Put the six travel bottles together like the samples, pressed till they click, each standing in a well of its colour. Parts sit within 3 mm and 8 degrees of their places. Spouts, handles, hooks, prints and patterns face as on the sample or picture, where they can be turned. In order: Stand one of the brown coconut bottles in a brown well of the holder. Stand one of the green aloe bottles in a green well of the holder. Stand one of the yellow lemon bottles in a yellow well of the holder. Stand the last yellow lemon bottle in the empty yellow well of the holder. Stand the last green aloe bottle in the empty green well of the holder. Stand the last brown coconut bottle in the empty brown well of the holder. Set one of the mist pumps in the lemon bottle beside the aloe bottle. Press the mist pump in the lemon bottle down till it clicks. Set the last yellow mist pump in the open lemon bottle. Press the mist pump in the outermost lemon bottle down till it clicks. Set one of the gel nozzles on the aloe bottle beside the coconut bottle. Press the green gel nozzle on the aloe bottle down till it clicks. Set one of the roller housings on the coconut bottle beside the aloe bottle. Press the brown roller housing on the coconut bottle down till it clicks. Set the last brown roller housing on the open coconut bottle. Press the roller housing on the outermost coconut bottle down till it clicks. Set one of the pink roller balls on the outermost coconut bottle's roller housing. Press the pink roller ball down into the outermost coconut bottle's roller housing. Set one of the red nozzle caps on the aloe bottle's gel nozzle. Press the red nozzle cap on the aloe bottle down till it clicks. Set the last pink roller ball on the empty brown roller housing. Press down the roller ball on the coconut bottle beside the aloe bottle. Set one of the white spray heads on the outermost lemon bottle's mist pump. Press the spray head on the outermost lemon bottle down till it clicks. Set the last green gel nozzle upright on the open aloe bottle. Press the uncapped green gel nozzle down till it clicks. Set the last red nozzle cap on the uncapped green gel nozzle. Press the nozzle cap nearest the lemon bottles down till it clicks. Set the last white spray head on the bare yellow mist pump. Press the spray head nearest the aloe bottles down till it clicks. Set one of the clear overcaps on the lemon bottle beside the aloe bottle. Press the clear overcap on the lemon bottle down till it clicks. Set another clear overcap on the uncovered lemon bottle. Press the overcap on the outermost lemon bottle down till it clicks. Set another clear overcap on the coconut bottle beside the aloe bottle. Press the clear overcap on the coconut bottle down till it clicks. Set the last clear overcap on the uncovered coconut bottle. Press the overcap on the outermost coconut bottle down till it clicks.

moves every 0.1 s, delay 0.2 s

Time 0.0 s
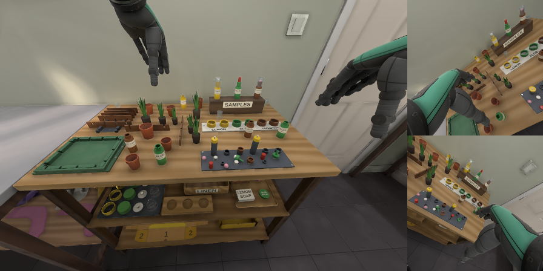C536 R565529309500600499497501600096t515488623i521606624m504606625r487607622l472604602e625526242 L472519344500600501503501400096t515512623i521394624m504394625r487393622l472396602e408510278 E499522

hold
R500496499 L500496499e502501502
R500489498e499495502 L500488498e504502505
R500481497501500500500e498491505 L500480497501500500500e508500506
R500478498e497490508 L500478497e511500505
R500483499e498489504 L500483499e508496502
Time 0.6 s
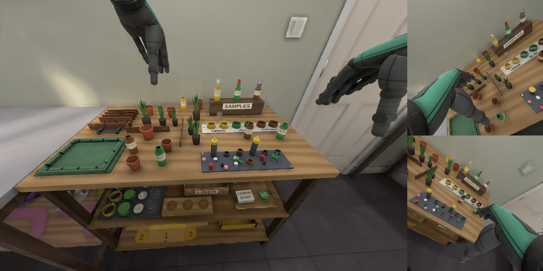C536 R565527309500600500497500600096t515488623i521606624m504606625r487607622l472604602e625527244 L472517345500600501503501400096t515512623i521394624m504394625r487393622l472396602e410513281 E499522

R500487500e499489500 L500487500e505494499
R500485500e499485499 L500484500e505490498
R500483499e499484499 L500484499e506489498
R500481500e498483499 L500482500e507489498
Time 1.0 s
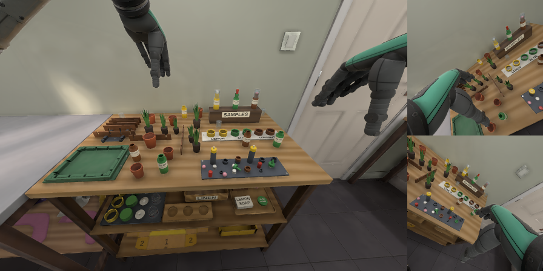C534 R565528313500600500497500600096t515488623i521606624m504606625r487607622l472604602e624530249 L471518348500600501503501400096t515512623i521394624m504394625r487393622l472396602e413519285 E499522

R500479501e497481500 L500479501e508487498
R500479501e497480500 L500479501e509486498
R500480500e497481500 L501481501e510488499
R500483501e497483500 L500484501e510491499
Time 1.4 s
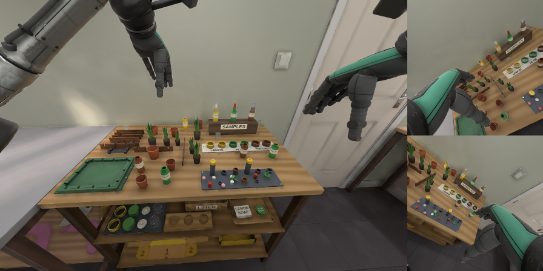C531 R565531319500600500496500600096t515488623i521606624m504606625r487607622l472604602e623534255 L471521354500600501503501400096t515512623i521394624m504394625r487393622l472396602e417525290 E499522

R500489502e498486498 L500491502e508496499
R500497502499500499500e499494500 L500498502499500500500e506503500
Le505505502
hold
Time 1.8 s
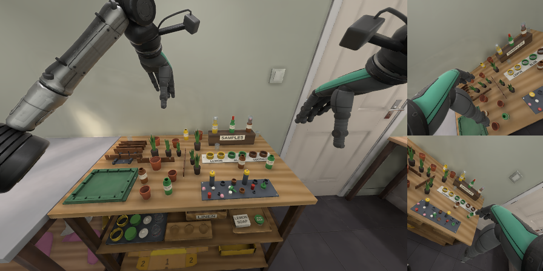C528 R565536324500600499497501600096t515488623i521606624m504606625r487607622l472604602e622538259 L471527359500600500503500400096t515512623i521394624m504394625r487393622l472396602e420532294 E499522

hold
hold
E500503
E502520
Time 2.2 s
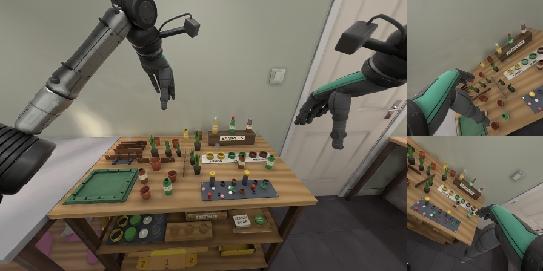C529 R565535323501600499497501600096t515488623i521606624m504606625r487607622l472604602e622538259 L471526359500600500503500400096t515512623i521394624m504394625r487393622l472396602e421533294 E499522

E504547
E505570
E505574
E504555
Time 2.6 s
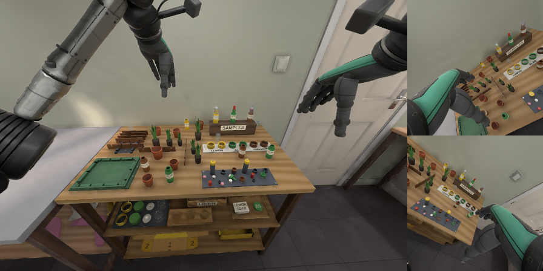C537 R566532324501600499498501600096t515488623i521606624m504606625r487607622l472604602e622534259 L473523360500600500502500400096t515512623i521394624m504394625r487393622l472396602e421529296 E499531

hold
hold
hold
hold
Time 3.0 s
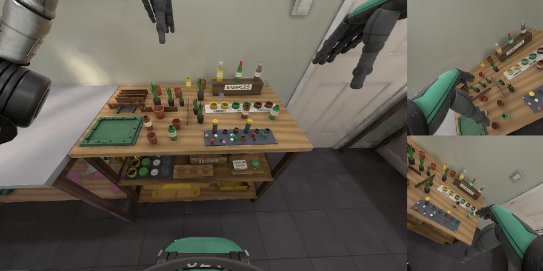C548 R567529325501600499499501600096t515488623i521606624m504606625r487607622l472604602e622531259 L474520362500600500501500400096t515512623i521394624m504394625r487393622l472396602e422526299 E500542

hold
hold
hold
B502500496
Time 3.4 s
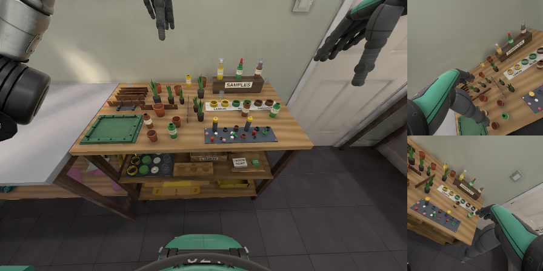C548 R567529325501600499499501600096t515488623i521606624m504606625r487607622l472604602e622531259 L475519362500600500501500400096t515512623i521394624m504394625r487393622l472396602e422526299 E500542

B505500486
B510500474
B514500462
B519500452
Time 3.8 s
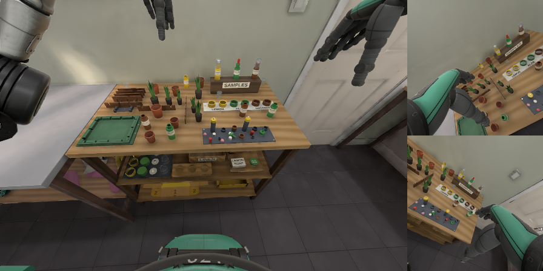C548 R567528325501600499499501600096t515488623i521606624m504606625r487607622l472604602e623531260 L475519363500600501501501400096t515512623i521394624m504394625r487393622l472396602e423526300 E500542

B522500443
R500500501 B525499436
B527499429
B529499424
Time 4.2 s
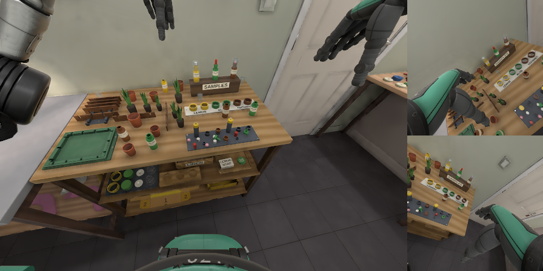C548 R567529325501600499499501600096t515488623i521606624m504606625r487607622l472604602e623531259 L475519363500600500501500400096t515512623i521394624m504394625r487393622l472396602e423526299 E500542

B530499421
B530498421
B530498422
B529499425
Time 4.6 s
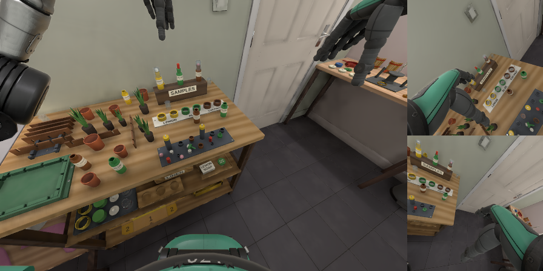C548 R567529325501600499499501600096t515488623i521606624m504606625r487607622l472604602e621531261 L475520362500600500501500400096t515512623i521394624m504394625r487393622l472396602e420526295 E500542

B527499430
B524499436
B521500444
B518500454
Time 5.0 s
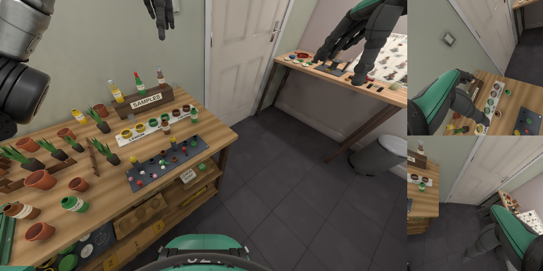C548 R567529325501600499499501600096t515488623i521606624m504606625r487607622l472604602e622531259 L475520362500600500501500400096t515512623i521394624m504394625r487393622l472396602e423526299 E500542

B514500465
B509500476
B504500487
hold
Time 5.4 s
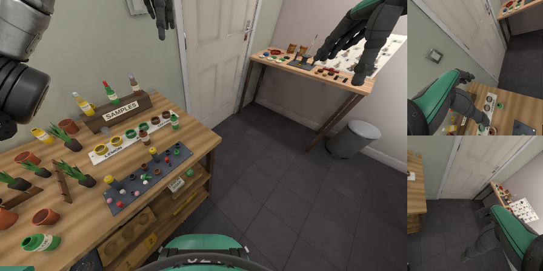C548 R567529325500600499499501600096t515488623i521606624m504606625r487607622l472604602e622531259 L475520362500600500501500400096t515512623i521394624m504394625r487393622l472396602e422526299 E500542

hold
hold
hold
hold
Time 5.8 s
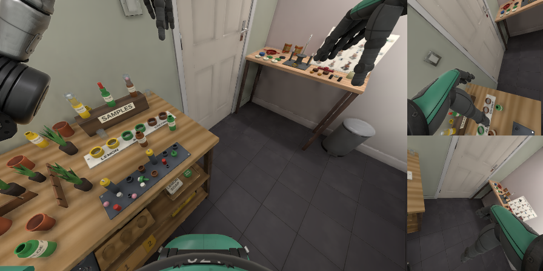C548 R567529325501600499499501600096t515488623i521606624m504606625r487607622l472604602e622531260 L475519362500600500501500400096t515512623i521394624m504394625r487393622l472396602e422526300 E500542

hold
hold
hold
hold
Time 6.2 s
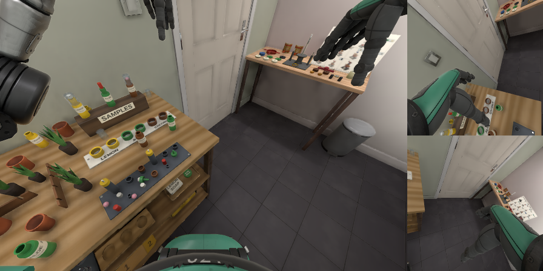C548 R567529325501600499499501600096t515488623i521606624m504606625r487607622l472604602e622531259 L475519362500600500501500400096t515512623i521394624m504394625r487393622l472396602e422526299 E500542

Li501500500r500511501l500502501
Li502500500m501500500r500542494l502524507
Li502500500m502500500r502563467l506554496
Lr503549448l507560468
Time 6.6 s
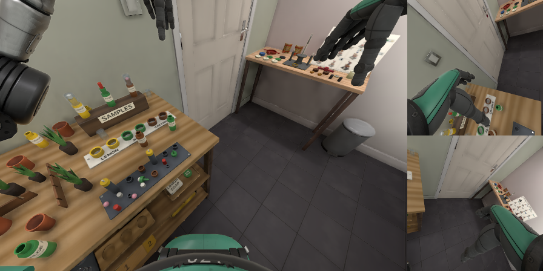C548 R567529325501600499499501600096t515488623i521606624m504606625r487607622l472604602e622531259 L475519362500600500501500400096t515512623i522395624m504394625r487411622l472403606e422526299 E500542

Ll505537455
Ll501510466
Ll500500486
Li501502501r500500495l500499494
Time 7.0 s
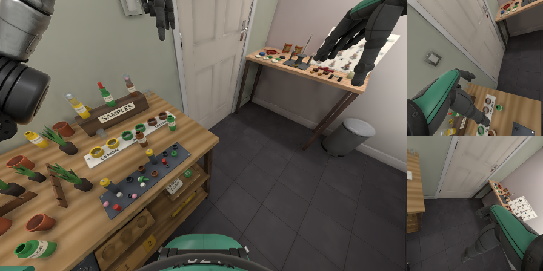C548 R567529325501600499499501600096t515488623i521606624m504606625r487607622l472604602e622531259 L475519362500600500501500400096t515512623i523394624m506394625r490460571l479462564e422526299 E500542

L495506497500502500500t500494501i500509501m500506500e490502497
L486516492500504500500t500489501i500514501m500512500e474508491
L477528488500506500500t500488501i500512500m500512500e465519487
L473538485500506499500t500487500i500510500m500512500e461529482
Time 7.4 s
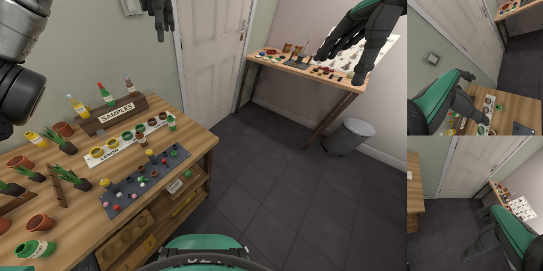C548 R567529325500600499499501600096t515488623i521606624m504606625r487607622l472604602e622531259 L472523361500600500498500400089t515506624i523404626m506400625r490460566l479461560e417527298 E500542

L472545484500506499500t500488500i500511500m500512500
L472546484500507500500t500487500i500511500m500512500
L473546484499507500500t500498500i500499500m500504500
L474545485499506500500t500488499i500504499m500505499r500499499l500499499
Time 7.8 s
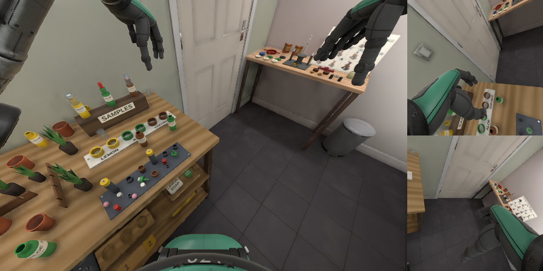C548 R567529325501600499499501600096t515488623i521606624m504606625r487607622l472604602e622531259 L461541355500600501488501401058t515490624i523419626m506416625r490460566l479461560e401540288 E500542

L474546485500506500500t500499500i500503500m500503500r500499500l501500500
L473547485500507500500t500496500i500505500m500505500
L473548485499507500500t500490499i500505500m500505500r500500499l500500499
L474547485500506500500t502476495i499511498m500511497r500500497l500500497
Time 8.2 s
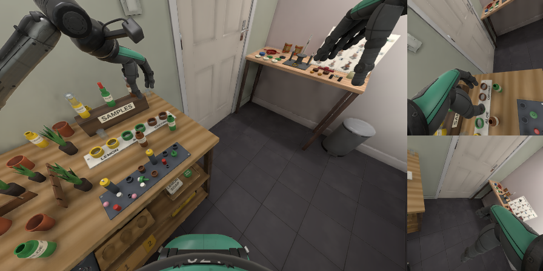C548 R567529325500600499499501600096t515488623i521606624m504606625r487607622l472604602e622531259 L448563347500600501477501403047t515484624i523422625m506422625r490459566l479461560e387549272 E500542

L476545486500506500500t500497500i500502500m500502500r499500500l499500500
L478542488500506500500t499510501i501496500m501496501r500500501l500500501
L483536490500506500500i501494501r500500502
L489528493500506499500
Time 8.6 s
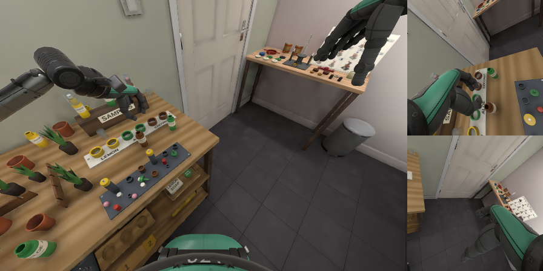C548 R567529325500600499499501600096t515488623i521606624m504606625r487607622l472604602e622531259 L439580342500600501469501405036t515476624i523426625m506425625r490460565l478461559e378550256 E500542

L494517496500505499500
hold
L499501500
hold
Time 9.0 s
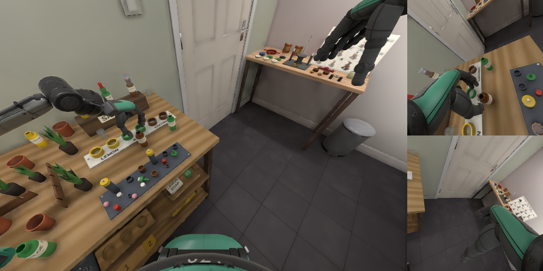C548 R567529325501600499499501600096t515488623i521606624m504606625r487607622l472604602e622531259 L436588340501600501463501407046t515483624i524423625m507422625r490460566l479461559e376548250 E500542

hold
L500502500500500501500
L500508501
L500514501
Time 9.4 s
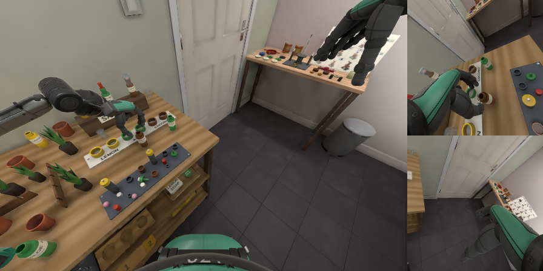C548 R567529325501600499499501600096t515488623i521606624m504606625r487607622l472604602e622531259 L436589340500600501463501407046t515483624i524423625m507422625r490460566l479461559e376548250 E500542

L500518500
L500519500
L500517500
L500513500
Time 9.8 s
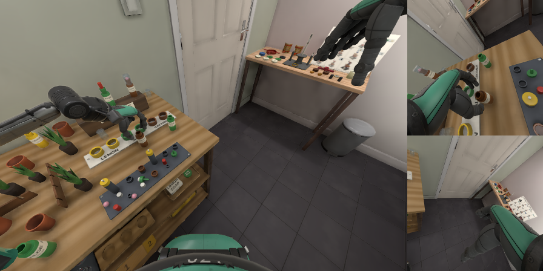C548 R567529325501600499499501600096t515488623i521606624m504606625r487607622l472604602e622531259 L436596341500600501463501407046t515483624i524423625m507422625r490460566l479461559e376550250 E500542

L500508500
L500505500
hold
hold
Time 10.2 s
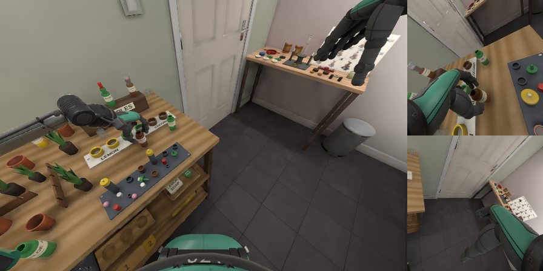C548 R567529325501600499499501600096t515488623i521606624m504606625r487607622l472604602e622531259 L436600341500600501463501407046t515483624i524423625m507422625r490460566l479461559e376551250 E500542

Li500501500
Lt500494500i500506500m500506500
Lt500488500i500512500m500512500
Lt500495500i500505500m500506500
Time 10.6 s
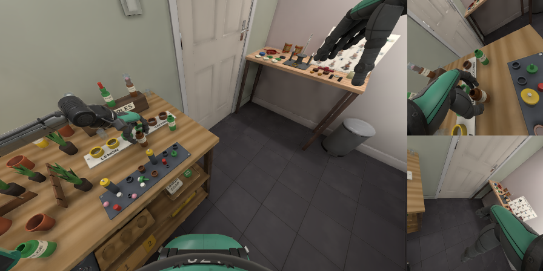C548 R567529325501600499499501600096t515488623i521606624m504606625r487607622l472604602e622531259 L436600341500600501463501407043t515482624i524425625m507424625r490460566l479461559e376551250 E500542

Lt501496499i499502499r500500499
Lt501492499i499504499m499502499r500500497l500500498
Lt501489498i499506499m499505498l501500497
L500494503r500500497
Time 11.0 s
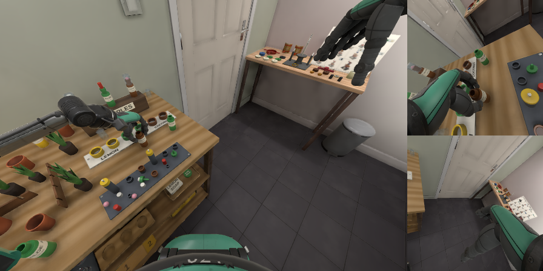C548 R567529325501600499499501600096t515488623i521606624m504606625r487607622l472604602e622531259 L436600341500600501463501407028t515474623i523431625m506431625r490460565l479461559e376551250 E500542

L500485508500499500500t501491498i500507499m500504499r500500497l501499498
L501480519r500500497l501499498
L502480532500498500500r500500497l500500498
L503483541t501490498m500504499r500500497l500500498
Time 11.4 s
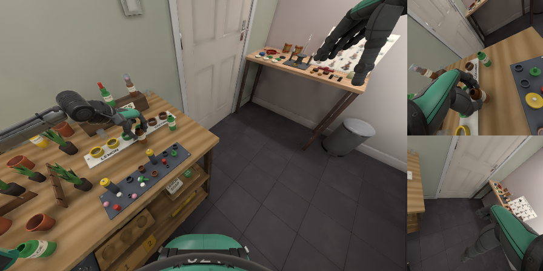C548 R567529325501600499499501600096t515488623i521606624m504606625r487607622l472604602e622531259 L436595345500600501464501407025t515473624i524433626m506433625r490460561l479460555e378553253 E500542

L503487544500498500500
L503491541500498501500r500499498l500499498
L502494537
L501499529501498500500
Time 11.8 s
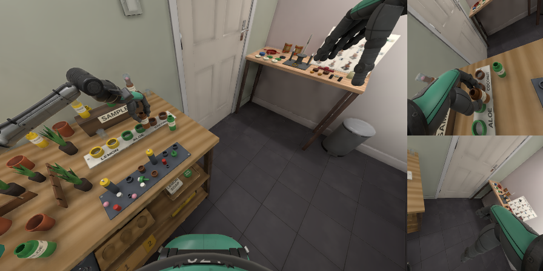C548 R567529325501600499499501600096t515488623i521606624m504606625r487607622l472604602e622531259 L437589364500600500467500406025t515473624i524433626m506433625r490459558l479459552e387558268 E500542

L501504520501498500500r499499499l500499499
L500505511
hold
L500500501501499500500i498507498r500499499
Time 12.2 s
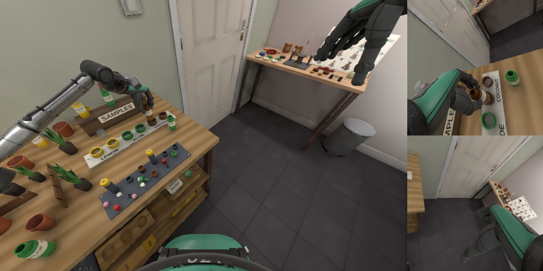C548 R567529325501600499499501600096t515488623i521606624m504606625r487607622l472604602e622531259 L437590372500600500468500405025t515473624i524433626m506433625r490458557l478458551e393559275 E500542

hold
hold
L499502499500501499500
L498505499500502498500
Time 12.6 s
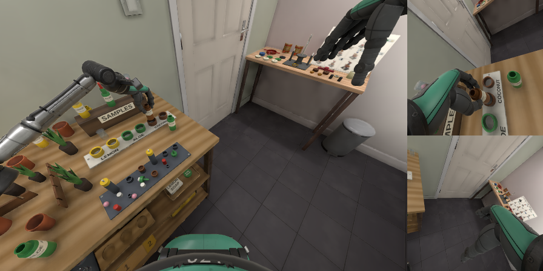C548 R567529325501600499499501600096t515488623i521606624m504606625r487607622l472604602e622531259 L437590372500600501469501405025t515473624i523433625m506433625r490458556l478458551e393560275 E500542

L498509500500501497500
L499512500
L500513499
L501511499
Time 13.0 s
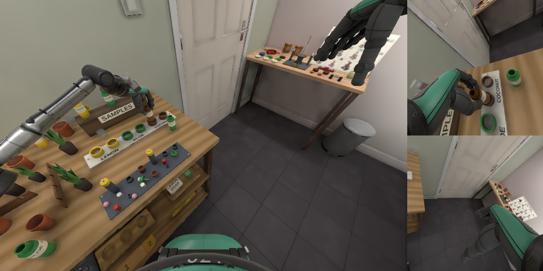C548 R567529325501600499499501600096t515488623i521606624m504606625r487607622l472604602e622531259 L437594372503600501468502405025t515473624i523433625m506433625r490458556l478458551e393561274 E500542

L501509500
L500506500
L500504500
hold
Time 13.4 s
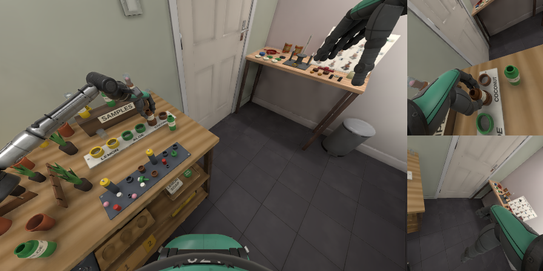C548 R567529325501600499499501600096t515488623i521606624m504606625r487607622l472604602e622531259 L437598372503600501468502405025t515473624i523433625m506433625r490458556l478458551e393562273 E500542

hold
Lm500502500
L499500500t500495499i500503499m500501500
Lt500501500i500499500m500500499
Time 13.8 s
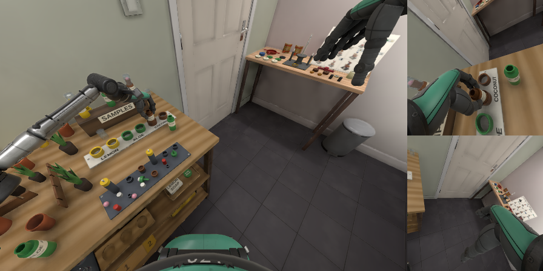C548 R567529325501600499499501600096t515488623i521606624m504606625r487607622l472604602e622531259 L437598372503600501468502405025t515473624i523433625m506433625r490458556l478458551e393562273 E500542

L500499500m500499500
L500497500t500502500i500499500m500498500
L500487500t500502500i500498500m500498500
L502477500500501500500t500503500i500497500m500497500
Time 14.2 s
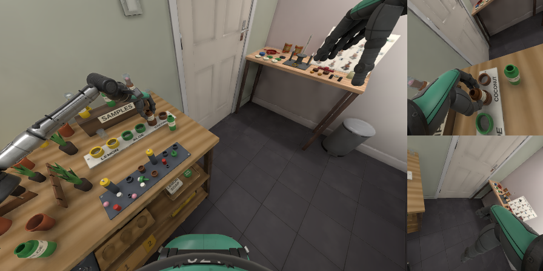C548 R567529325501600499499501600096t515488623i521606624m504606625r487607622l472604602e622531259 L437598372503600501468502405029t515475624i523431625m506431625r490458556l478458551e393562273 E500542

L511471497500504501500t500508500i500492500m500492500r500502503l500501503
L522471494500506501500r500502506e503490509
L534480490500509501500r500500505l501502506e506494510
L542491488500511501500r500500503e509500510
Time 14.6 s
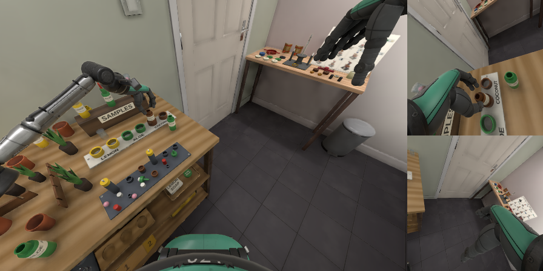C548 R567529325501600499499501600096t515488623i521606624m504606625r487607622l472604602e622531259 L441587371502600501463501407042t515481624i524424626m506424625r490459559l478459554e394559276 E500542

L542500488500511501500r500500502l500500503
L536504489500511501500r500500502l500500502
L526507492500511500500r500500502
L516509495500510500500r500500502
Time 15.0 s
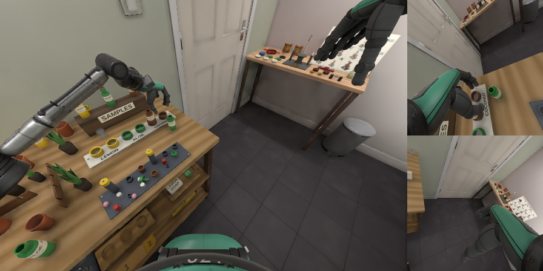C548 R567528325501600499499501600096t515488623i521606624m504606625r487607622l472604602e622531259 L458586366500600501449501414046t515483624i524423625m506423625r490459563l478460558e398560279 E500542

L508506498500506500500l500500501
Lr500500502
L500500500
L500500500500500500500
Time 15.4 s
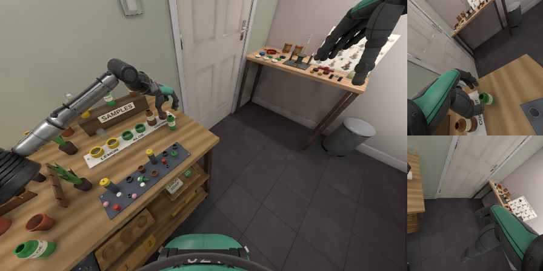C548 R567528325501600499499501600096t515488623i521606624m504606625r487607622l472604602e622531259 L463588365500600501441500419046t515483624i524423625m506423625r490459566l478461560e399561280 E500542

hold
L499504499
L498510499
L499516500500501500500
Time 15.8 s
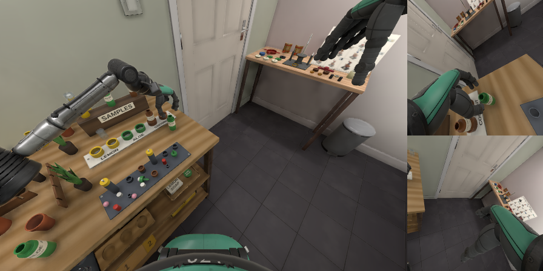C548 R567528325501600499499501600096t515488623i521606624m504606625r487607622l472604602e622531259 L463590365500600501441500420046t515483624i524423625m506423625r490459566l478461560e399561280 E500542

L499519500
L500518500
L500514500
L500511499
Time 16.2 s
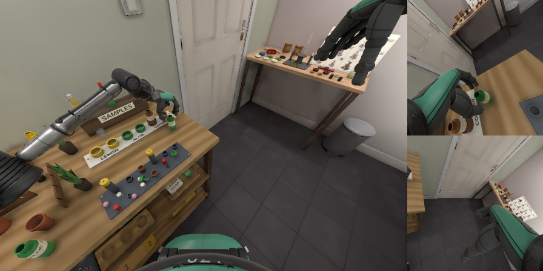C548 R567528325501600499499501600096t515488623i521606624m504606625r487607622l472604602e622531259 L462596365500600501440500420046t515483624i524423625m506423625r490459566l478461560e399564279 E500542

L500508499
hold
hold
hold
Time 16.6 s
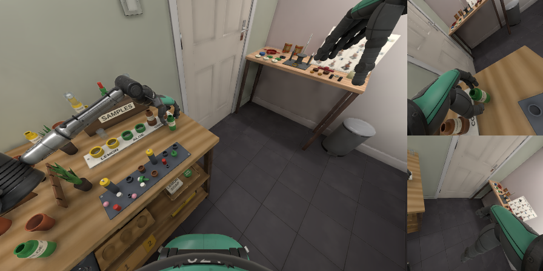C548 R567528325501600499499501600096t515488623i521606624m504606625r487607622l472604602e622531259 L462600365500600501440500420046t515483624i524423625m506423625r490459566l478461560e400565278 E500542

Lt500495500i500506500m500505500
Lt500489500i500511500m500510500
Lt500489500i500511500m500511500
Lt500496500i500502500m500501500r500500499l501500499
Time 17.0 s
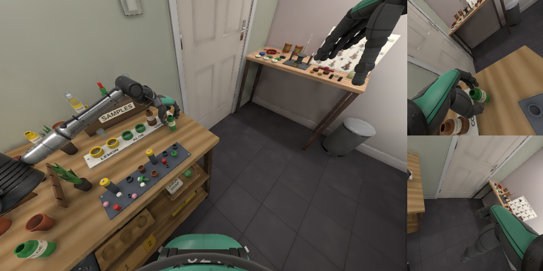C548 R567528325501600499499501600096t515488623i521606624m504606625r487607622l472604602e622531259 L462600365500600501440500420036t515479624i524428626m506428625r490459566l478461560e400565278 E500542

Lt501493498i500503499m500502499r500500497l501500498
L500500500t501490497i499504498m500503498l501500497
L497494500500498500500t501491498r500500497
L493482499500495500500i499506499m500505499r500500497l500500498
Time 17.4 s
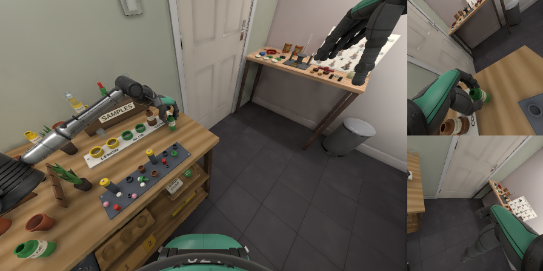C548 R567528325501600499499501600096t515488623i521606624m504606625r487607622l472604602e622531259 L462600365500600501440500420026t515472623i524432625m506431625r490459564l479460558e400565278 E500542

L484472498500491500500r500500497l500500498
L472467497500488500500r500500497l500500498
L463467496500487500500t500491498r500500497l501499498
L458470496500486500500
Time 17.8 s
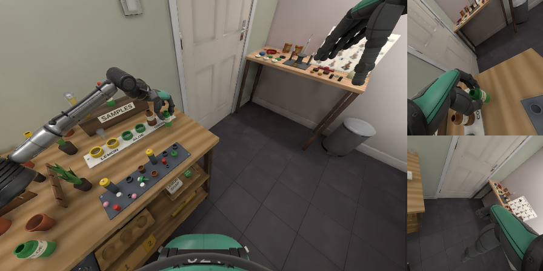C548 R567528325501600499499501600096t515488623i521606624m504606625r487607622l472604602e622531259 L453588364500600501452501412025t515473624i523433625m506432625r490460560l479460555e395561276 E500542

L455477496499486500500r500499497l500499498e480484484
L453484496499486500500e480485482
L457498496500486500500e483490481
L466516496500486500500r499499499l500499498
